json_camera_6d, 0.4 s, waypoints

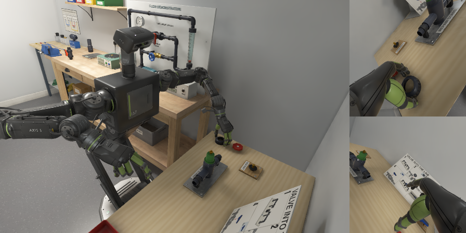R -136 182 635, 28 87 41, 92 -12 -38, 96, tips 15 -12 123, 24 105 124, 6 106 125, -10 40 66, -21 39 59. L 267 135 1155, -6 86 51, -48 -48 74, 70, tips 15 -4 124, 24 -89 125, 6 -89 125, -10 -41 62, -22 -41 55. Base. Camera 713, 5 -86 -51
{"right": {"position": [-0.136, 0.182, 0.635], "rotation": [0.283, -0.479, 0.831, 0.917, -0.117, -0.380], "gripper": 0.096, "thumb": [0.015, -0.012, 0.123], "index": [0.024, 0.105, 0.124], "middle": [0.006, 0.106, 0.125], "ring": [-0.010, 0.040, 0.066], "little": [-0.021, 0.039, 0.059]}, "left": {"position": [0.267, 0.135, 1.155], "rotation": [-0.876, 0.205, -0.437, -0.479, -0.475, 0.738], "gripper": 0.070, "thumb": [0.015, -0.004, 0.124], "index": [0.024, -0.089, 0.125], "middle": [0.006, -0.089, 0.125], "ring": [-0.010, -0.041, 0.062], "little": [-0.022, -0.041, 0.055]}, "base": [0.000, 0.000, 0.000]}

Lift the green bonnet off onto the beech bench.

{"right": {"position": [-0.136, 0.182, 0.635], "rotation": [0.283, -0.481, 0.830, 0.917, -0.117, -0.381], "gripper": 0.096, "thumb": [0.015, -0.012, 0.123], "index": [0.023, 0.106, 0.124], "middle": [0.006, 0.106, 0.125], "ring": [-0.010, 0.040, 0.066], "little": [-0.021, 0.040, 0.059]}, "left": {"position": [0.264, 0.095, 1.114], "rotation": [-0.876, 0.205, -0.436, -0.479, -0.474, 0.739], "gripper": 0.068, "thumb": [0.015, -0.005, 0.124], "index": [0.024, -0.089, 0.125], "middle": [0.006, -0.088, 0.125], "ring": [-0.010, -0.040, 0.065], "little": [-0.021, -0.039, 0.059]}, "base": [0.000, 0.000, 0.000]}
